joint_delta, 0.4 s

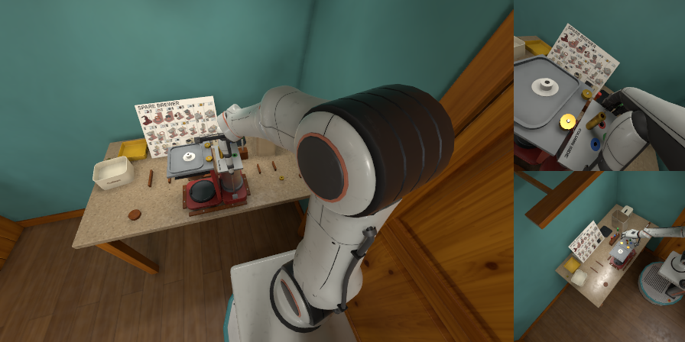R joints -12 3 122 -22 22 21, 599 122 242, 0 3 -100, 100 1 0, 136, tips 22 -20 173, 30 155 173, 6 155 175, -18 154 171, -40 147 146. Torso joints 515. Base. Camera 16 138 827, 62 -15 -77, -24 -97 0

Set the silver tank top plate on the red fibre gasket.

R500508506492484517500t495521503i500482505m500489502r501485504l500500500 B500500500
